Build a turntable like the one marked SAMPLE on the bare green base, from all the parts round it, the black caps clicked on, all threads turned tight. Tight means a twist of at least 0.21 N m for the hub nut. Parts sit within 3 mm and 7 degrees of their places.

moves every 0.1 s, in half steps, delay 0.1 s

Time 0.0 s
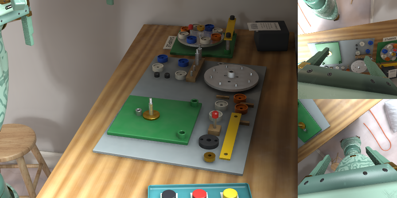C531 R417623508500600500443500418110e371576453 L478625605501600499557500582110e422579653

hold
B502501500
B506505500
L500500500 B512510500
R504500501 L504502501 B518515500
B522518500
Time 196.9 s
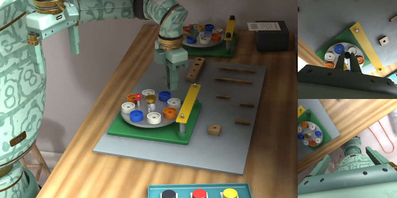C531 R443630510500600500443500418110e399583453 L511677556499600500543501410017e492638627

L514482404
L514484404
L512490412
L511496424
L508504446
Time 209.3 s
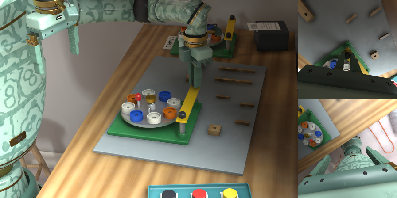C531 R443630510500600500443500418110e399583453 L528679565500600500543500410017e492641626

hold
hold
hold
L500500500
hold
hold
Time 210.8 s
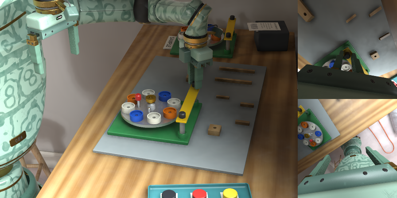C531 R443630510500600500443500418110e399583453 L528680565499600500543500410025e492641626

hold
L498492501
L498486501
L498480501
L500480500
hold
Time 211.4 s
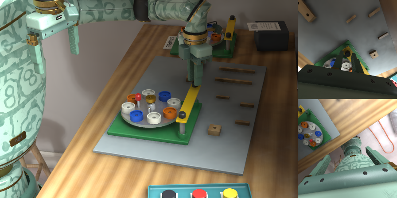C531 R443630510500600500443500418110e399583453 L528677565500600500543500410025e492640626

L500496500
L498498499500500500475
hold
hold
hold
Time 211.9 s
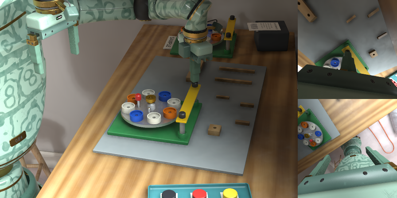C531 R443630510500600500443500418110e399583453 L528676565500600500543500410000e492639625

hold
L499502502
L499508502
L499510502
L499510502
L499514502
L499518502
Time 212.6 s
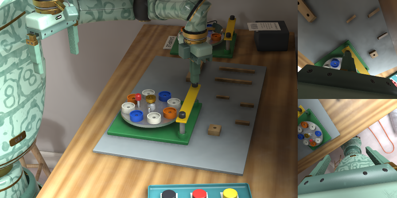C531 R443630510500600500443500418110e399583453 L528677565500600500543500410000e492639626

L499522502
L499524502
L499526502
hold
hold
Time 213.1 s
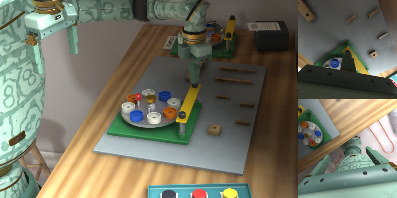C531 R442630510500600500443500418110e399583453 L528677565501600499543499410000e492640626

L500514500
L500500500
L498476499
L494448500500500500540
L484428504500500500540
L475426507500500500540
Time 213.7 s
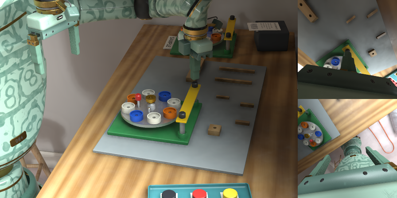C531 R443630510500600500443500418110e399583453 L528672565500600500543500410009e493637625

L463432512500500500521
L454442515e488452526
L456458514e486454527
L466474509
L482488505
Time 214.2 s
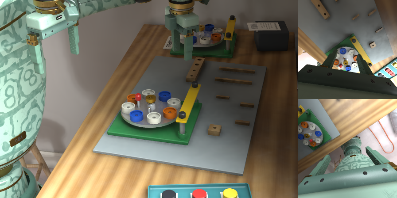C531 R443630510500600500443500418110e399583453 L518655568500600500543500410060e491624631

hold
hold
hold
hold
hold
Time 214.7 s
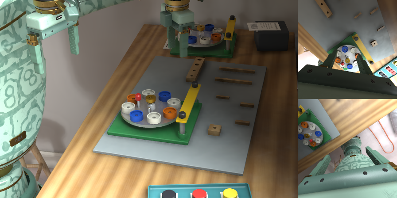C531 R443630510500600500443500418110e399583453 L516653568500600500543500410060e490623632

L498498499
hold
hold
hold
hold
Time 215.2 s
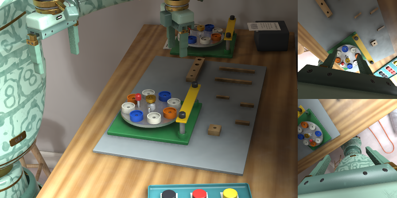C531 R443630510500600500443500418110e399583453 L516653568500600500543500410060e490623632

done
